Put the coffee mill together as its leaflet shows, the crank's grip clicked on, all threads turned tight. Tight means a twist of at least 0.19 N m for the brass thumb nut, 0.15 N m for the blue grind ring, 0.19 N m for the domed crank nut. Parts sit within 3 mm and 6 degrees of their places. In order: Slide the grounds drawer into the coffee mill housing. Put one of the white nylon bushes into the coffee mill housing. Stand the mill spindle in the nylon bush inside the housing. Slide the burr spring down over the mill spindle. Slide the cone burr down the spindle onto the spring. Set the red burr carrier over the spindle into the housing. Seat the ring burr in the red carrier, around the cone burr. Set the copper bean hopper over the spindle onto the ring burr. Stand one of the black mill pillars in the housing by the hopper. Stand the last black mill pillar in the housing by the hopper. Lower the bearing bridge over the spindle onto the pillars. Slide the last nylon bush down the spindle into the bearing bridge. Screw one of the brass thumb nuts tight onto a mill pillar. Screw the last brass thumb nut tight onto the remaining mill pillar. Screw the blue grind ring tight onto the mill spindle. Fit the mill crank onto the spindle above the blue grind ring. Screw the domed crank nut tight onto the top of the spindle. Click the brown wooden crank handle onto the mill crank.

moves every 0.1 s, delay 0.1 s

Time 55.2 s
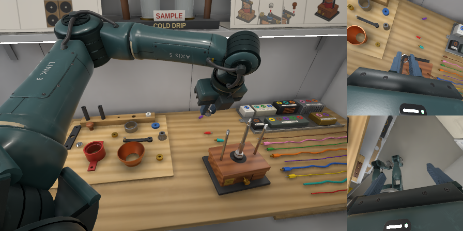C535 R597547239501600500582499442110e607505165 L530565350490588546598499521021e462516337 E535535

L555477479
L546483483
L530494488
L517504493
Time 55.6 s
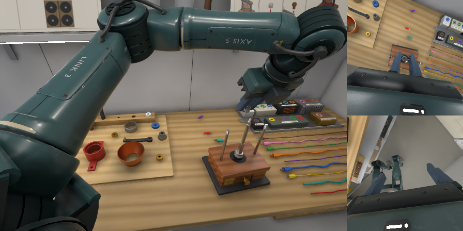C535 R597547239501600500582499442110e607505165 L548558343490588546598499521021e478513332 E535535

L506509498
L501508500
hold
L500502500
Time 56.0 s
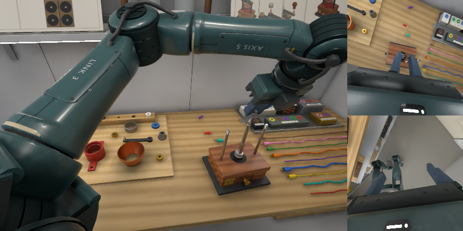C535 R597547239501600500582499442110e607505165 L551561341491588546598499521021e483514331 E535535

hold
hold
hold
L500502500
L500506501
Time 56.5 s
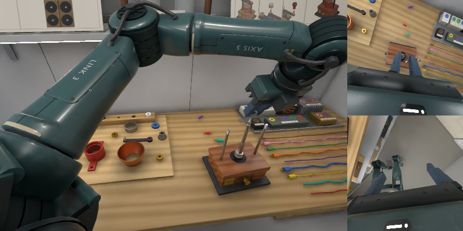C535 R597547239501600500582499442110e607505165 L551562341491588546598499521021e483514331 E535535

L499512501
L499518501
L500526500
L500534500e503511503
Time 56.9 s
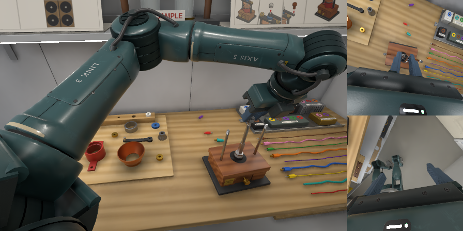C535 R597547239501600500582499442110e607505165 L551568342491588547598499521021e483516332 E535535

L500537500e503513503
L500536499
L500527499
L500517500
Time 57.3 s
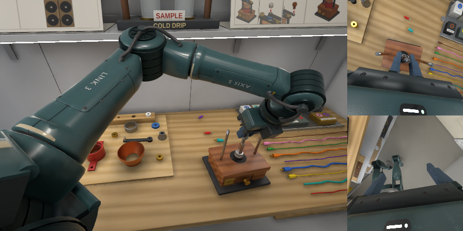C535 R597547239501600500582499442110e607505165 L551583342491588547598499521021e484522334 E535535

L500508500
hold
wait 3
L500501500
L500503500
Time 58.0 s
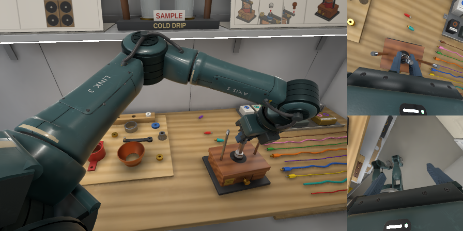C535 R597547239501600500582499442110e607505165 L551586342491588547598499521021e484525334 E535535

L500506500
L500508500
L500513500
L500516500
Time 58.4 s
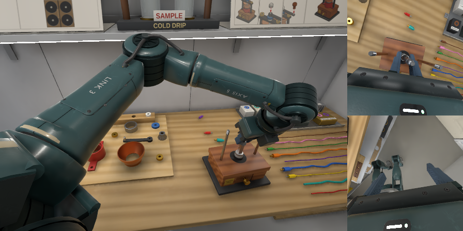C535 R597547239501600500582499442110e607505165 L551588342491588547598499521021e485526334 E535535

L500518500
L500516500
L500513499
L500508500
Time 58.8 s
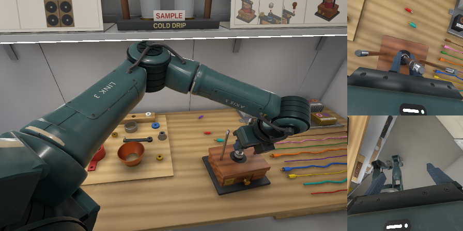C535 R597547239501600500582499442110e607505165 L551595342491588547598499521021e486530334 E535535

hold
hold
hold
L500500500500500500537
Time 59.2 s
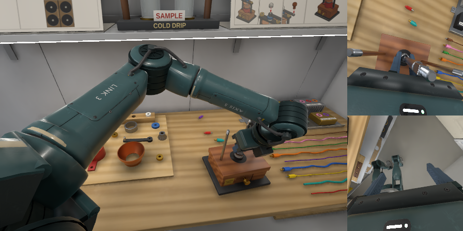C535 R597547239501600500582499442110e607505165 L551597342491588547598499521021e486531335 E535535

hold
hold
hold
hold
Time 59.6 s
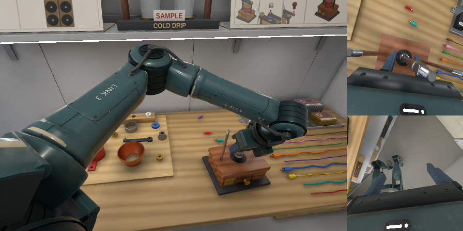C535 R597547239501600500582499442110e607505165 L551597342491588547598499521049e486531335 E535535

hold
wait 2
L500499497
L501496492
L501492485
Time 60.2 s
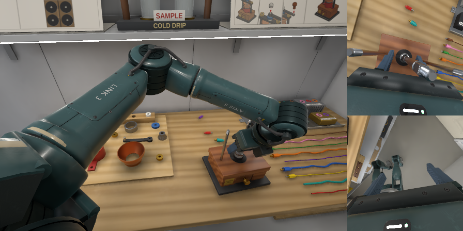C535 R597547239501600500582499442110e607505165 L551597341491588547598499521058e486531334 E535535

L499490477500501500500
L488493475500502500500
L471501480500503500500
L455509486500504500500
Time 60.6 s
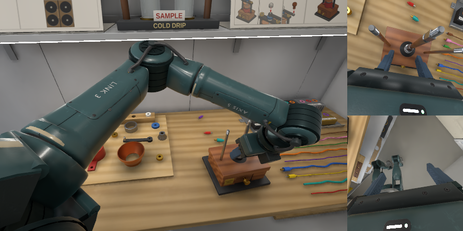C535 R597547239501600500582500442110e607505165 L549594333492588547598499519058e486528334 E535535

L445514490499505500500
L443515500499506501500e450499513
L448513515499506501500
L456511532500506501500
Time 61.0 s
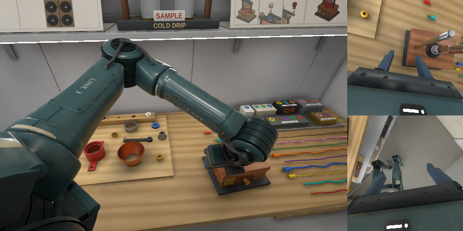C535 R597547239501600500582500442110e607505165 L528599329495588547599499512058e469528340 E535535

L462510545500506501500
L465508553500505500500
L465507555500505500500e445503492
L465507555500506500500
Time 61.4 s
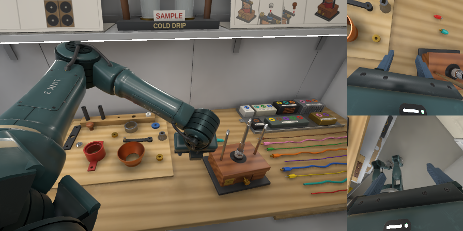C535 R597547239501600500582500442110e607505165 L511603347499588547600499503058e443531341 E535535

L467507554500506500500
L467508553500506501500
L467507552500506501500
L473506543500505500500e482504492
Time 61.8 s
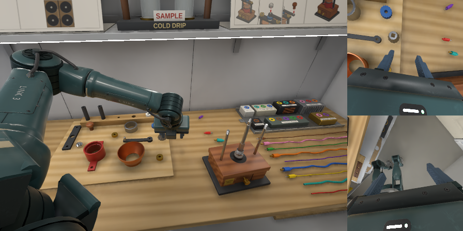C535 R597547239501600500582500442110e607505165 L494607373503588547600500493058e422535335 E535535

L481504530500503500500
L490501516501502500500
L496500506
hold
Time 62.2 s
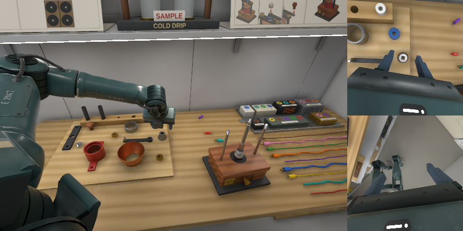C535 R597547239501600500582499442110e607505165 L487608384505588546599500489058e418535333 E535535

L501500500
hold
hold
L500506500
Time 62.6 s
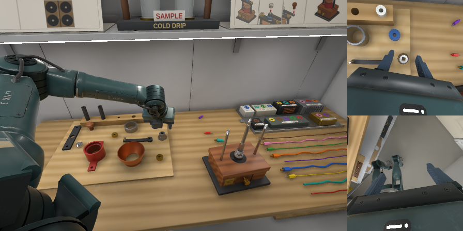C535 R597547239501600500582499442110e607505165 L487608385505588547599500489058e418535333 E535535

L500512499499499500500
L500521499499498500500
L501526499500498500500
L500524499
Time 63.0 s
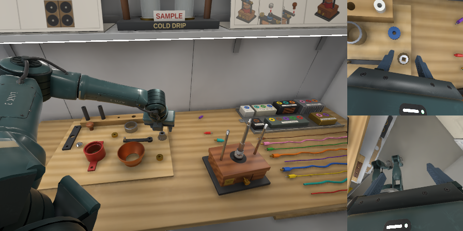C535 R597547239501600500582499442110e607505165 L487613385504588546600500490058e420537334 E535535

L500517499
hold
L500503500
hold
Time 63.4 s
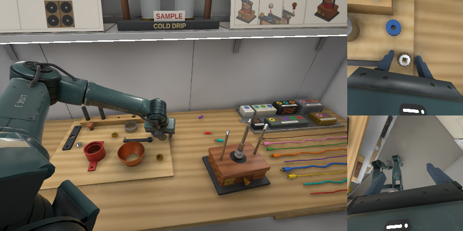C535 R597547239501600500582499442110e607505165 L487620385504588547600500491058e422539336 E535535

hold
L500503500499499499460
L500503500499500499460
L500503500500500499460
L498503500500500500460
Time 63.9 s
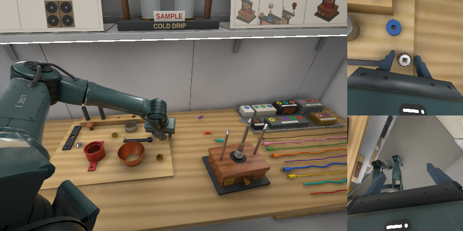C535 R597547239501600500582499442110e607505165 L488620385504588547600500492049e422539336 E535535

L496503500499500501460
hold
L497499500
L497493500
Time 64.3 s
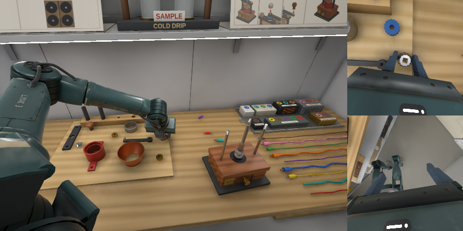C535 R597547239501600500582499442110e607505165 L488620385505588547600500491039e422539336 E535535

L502483499500499500500
L510473495
L519467488501498500500
L532464480500496500500
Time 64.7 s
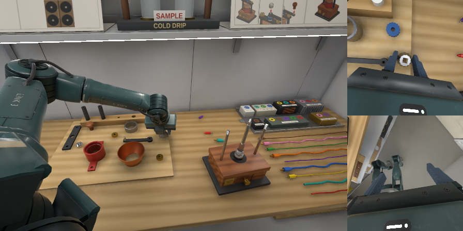C535 R597547239501600500582499442110e607505165 L489614383504589546600500492039e421538335 E535535

L540463474500494500500e530482510
L544461471500494500500e538478510
L546459471500494500500
L545460471500494500500
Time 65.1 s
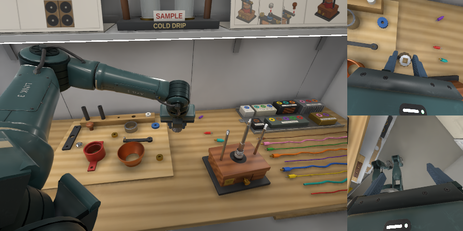C535 R597547239501600500582499442110e607505165 L505598373501588547600499500039e432530338 E535535

L545460471500494500500
L546459471500494500500e549476498
L546460471500495500500e550477494
L545460471500495500500e550478490
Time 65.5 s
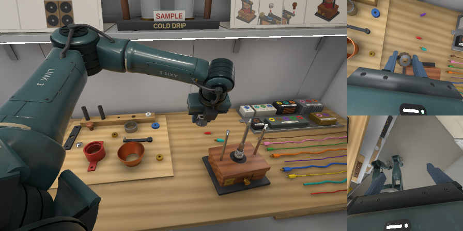C535 R597547239501600500582499442110e607505165 L524580360496588547600500509039e452521339 E535535

L544461471500494500500e549479486
L544461472501494500500e548480482
L537471477501496500500e540486482
L525485484500497499500
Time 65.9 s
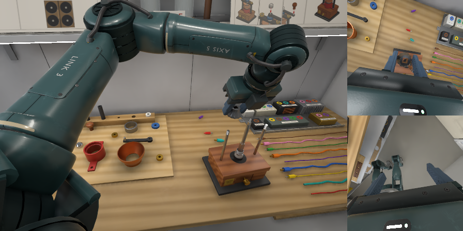C535 R597547239501600500582499442110e607505165 L544563347492588546598500517039e474512333 E535535

L514498491
L505506497
L501508500
L500505500
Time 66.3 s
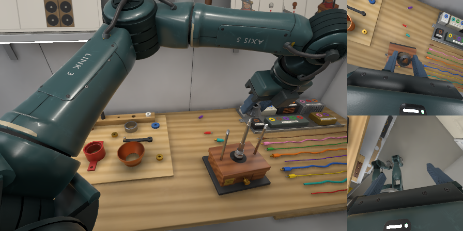C535 R597547239501600500582499442110e607505165 L551561342491588546598499520039e482511330 E535535

hold
hold
hold
L500501500500501500500
L500503501500503500500
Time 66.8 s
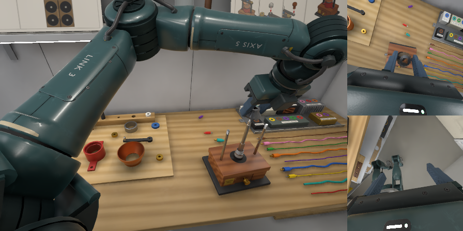C535 R597547239501600500582499442110e607505165 L551562342492588546598499520039e482511330 E535535

L500505501500504500500
L500505501500504500500
L500505500500503500500
L500506500
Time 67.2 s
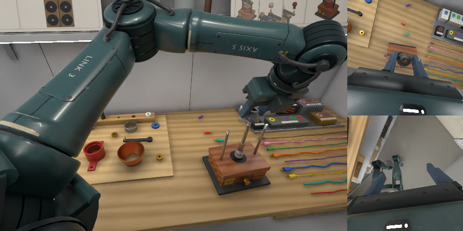C535 R597547239501600500582499442110e607505165 L551564342494588546599499515039e481512331 E535535

L500506500
L500505500
L500505500
L500505500
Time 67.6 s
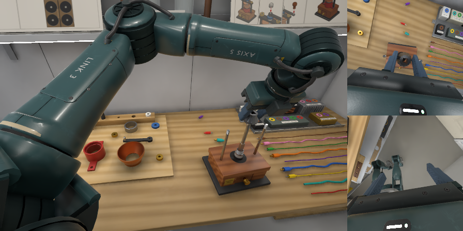C535 R597547239501600500582499442110e607505165 L551566342494588546599499514039e481513331 E535535

L500505500
L500505500
L500505500
L500505500
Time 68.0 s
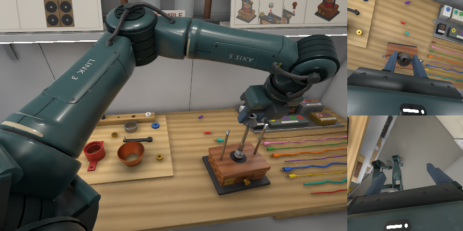C535 R597547239501600500582499442110e607505165 L551568343494588546599499514039e481514332 E535535

L500506499
L500506499
L500505500
L500505500
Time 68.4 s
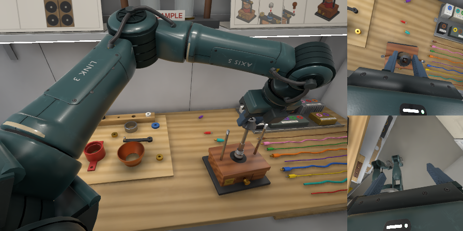C535 R597547239501600500582499442110e607505165 L551571342494588546599499514039e481515332 E535535

L500504500
hold
hold
hold
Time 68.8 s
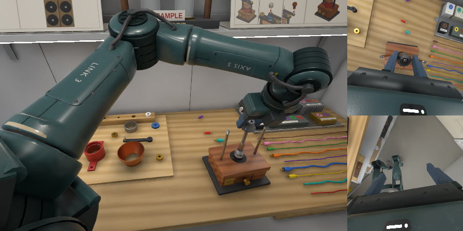C535 R597547239501600500582499442110e607505165 L551573343494588546599499514039e481516333 E535535

L499505500
L499513499
L500523499
L500529499
L500526500
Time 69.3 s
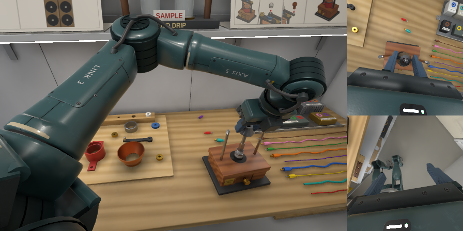C535 R597547239501600500582499442110e607505165 L551578342494588546599499514039e482519333 E535535

L500517500
L500508499
hold
L500500500
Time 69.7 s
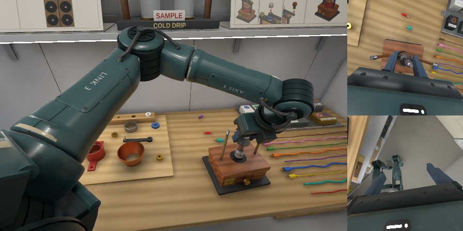C535 R597547239501600500582499442110e607505165 L551586342494588546599499514039e483523334 E535535

hold
hold
L500500500
L500502500
L501504501
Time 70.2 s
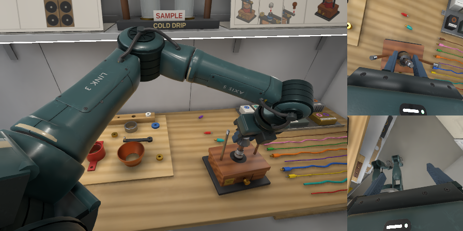C535 R597547239501600500582499442110e607505165 L551587342494588546599499514039e483523334 E535535

L501504501
L500504500
L500505499
L500505500
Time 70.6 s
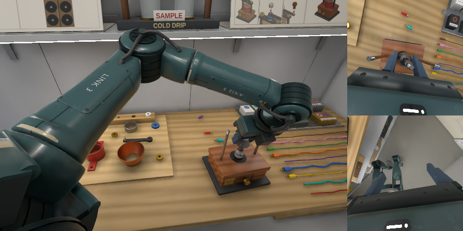C535 R597547239501600500582499442110e607505165 L551588343494588546599499514039e483524334 E535535

L500505500
L500505500
L500505499
L500504500
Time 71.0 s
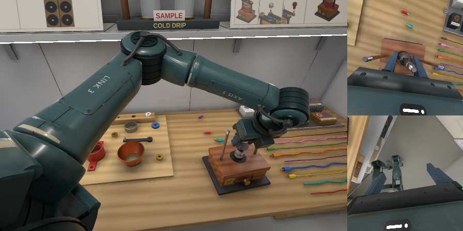C535 R597547239501600500582499442110e607505165 L551591343494588546599499514039e484525334 E535535

L500504500
L500504500
L500505500
L500505499
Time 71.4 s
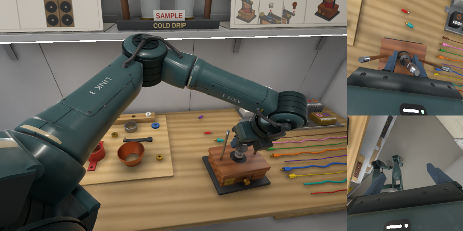C535 R597547239501600500582499442110e607505165 L551593343494588546599499514039e484526335 E535535

L500505499
L500504500
hold
L500501500
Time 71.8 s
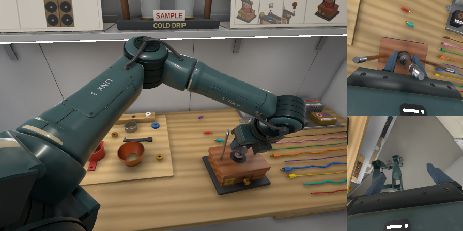C535 R597547239501600500582499442110e607505165 L551595343494588547599499514039e484527335 E535535

hold
hold
L500501500500500500535
hold
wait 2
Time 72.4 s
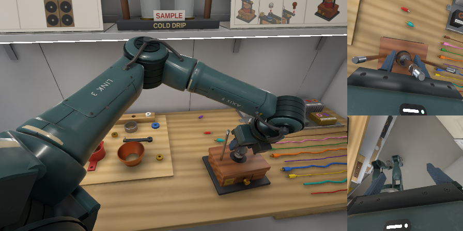C535 R597547239501600500582499442110e607505165 L551595343494588546599499514053e484527335 E535535

hold
hold
hold
hold
L500499497
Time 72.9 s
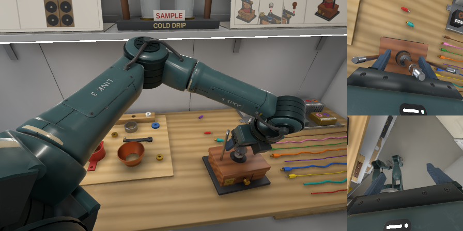C535 R597547239501600500582499442110e607505165 L551595343494588546599499514074e484527335 E535535

L501496492
L500492485
L498488476500499500500e506489495
L488487472500495500500
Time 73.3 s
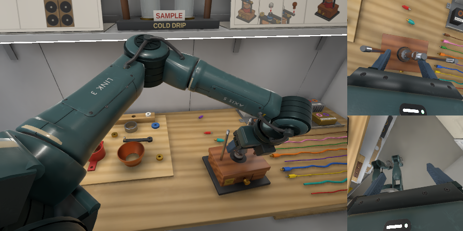C535 R597547239501600500582499442110e607505165 L551593338494588546599499514074e485526334 E535535

L472488473500489500500
L457491476500484501500
L446492476500481501500
L440494480500480501500
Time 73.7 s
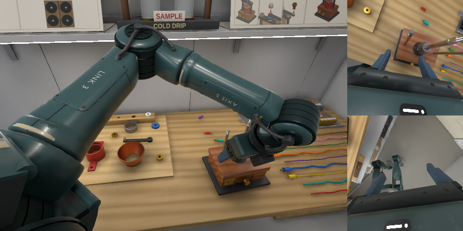C535 R597547239501600500582499442110e607505165 L538588326486588545595499531074e482522334 E535535

L438498490500479501500e464494508
L438503502500478501500
L438507513500478501500
L439510519499479501500
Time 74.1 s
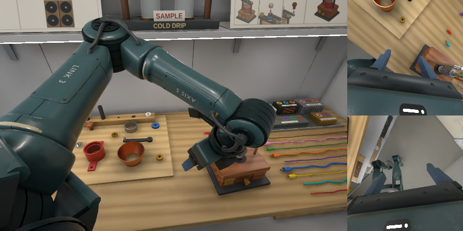C535 R597547239501600500582500442110e607505165 L511588324473588539581499558074e466519338 E535535

L439511522499479500500
L440511522500479500500
L440511522500479501500
L441511522500480501500e441512484
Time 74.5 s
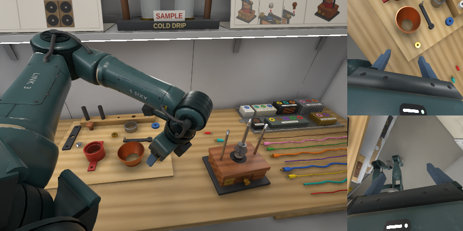C535 R597547239501600500582500442110e607505165 L486593333463589528559499580074e439525339 E535535

L441511522500479501500e441514479
L442510522500479501500e444518475
L441511522500480501500e450522472
L441511522501480501500e456521470
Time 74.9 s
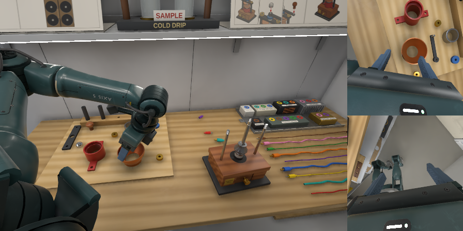C535 R597546239501600500582500442110e607505165 L460597343456589515532500595074e414532331 E535535

L441511522501479501500
L443510522501480501500
L446509521500481500500
L455508518500484500500
